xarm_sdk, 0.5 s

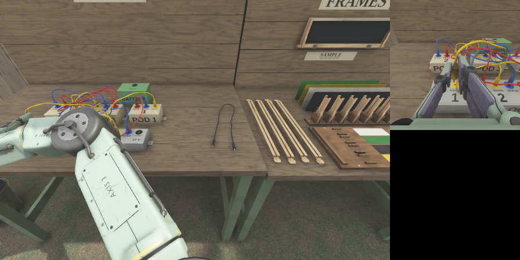R 702 573 154, 98 1 -18, 1 -100 0, 11. Base. Head 0 40. Camera 241 0 502, 77 0 -64, 0 -100 0
arm.set_servo_cartesian([702.5, 572.6, 154.3, -179.5, -79.7, -0.1])
arm.set_gripper_position(78)
base.move(0.0, 0.0, 0.0)
head.move(0.0, 40.1)

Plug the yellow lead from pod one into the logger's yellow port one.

arm.set_servo_cartesian([706.2, 576.9, 130.5, -190.1, -79.5, 10.5])
arm.set_gripper_position(1)
base.move(0.1, 0.0, 0.0)
